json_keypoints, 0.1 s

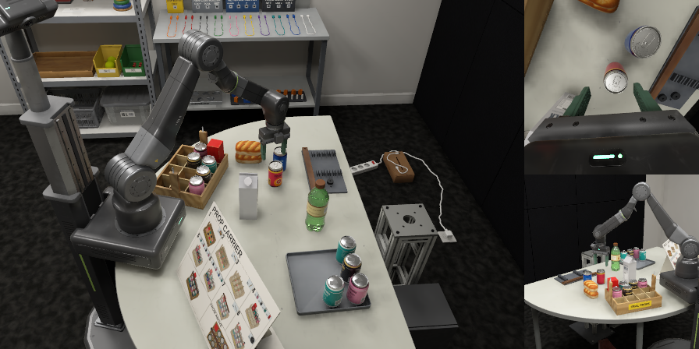R 424 424 155, 0 0 -100, 78 62 -1, 75. Base. Camera 649 -879 1184, -15 74 -65, 98 22 2
{"arm": {"points": [424.4, 424.9, 275.3, 386.9, 394.7, 155.5, 461.1, 454.1, 155.0]}, "base": [0.0, 0.0, 0.000]}

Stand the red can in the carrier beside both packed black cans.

{"arm": {"points": [437.8, 426.3, 272.4, 400.4, 396.8, 152.4, 475.0, 455.8, 152.3]}, "base": [0.0, -0.1, 0.000]}
